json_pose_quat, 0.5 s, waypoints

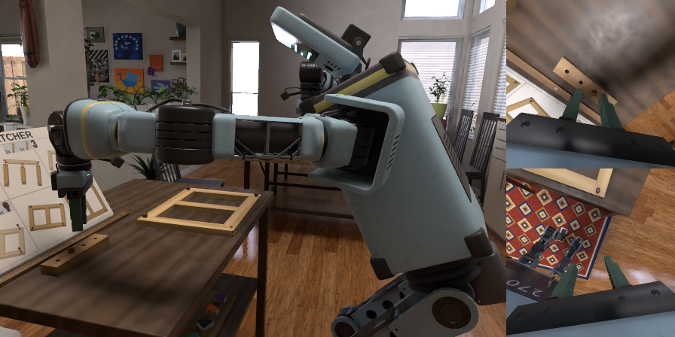R 299 -151 1052, 1 0 -100, 71 -70 0, 50. L 572 511 907, 0 0 -100, -68 74 -1, 32. Base. Camera -117 993 1201, 46 -86 -21, -88 -48 3
{"right": {"position": [0.299, -0.151, 1.052], "rotation": [0.001, 0.923, 0.385, 0.002], "gripper": 0.050}, "left": {"position": [0.572, 0.511, 0.907], "rotation": [0.002, -0.362, 0.932, -0.002], "gripper": 0.032}, "base": [0.000, 0.000, 0.000]}

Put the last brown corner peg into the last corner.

{"left": {"position": [0.578, 0.534, 0.889], "rotation": [0.006, -0.378, 0.926, 0.000]}}
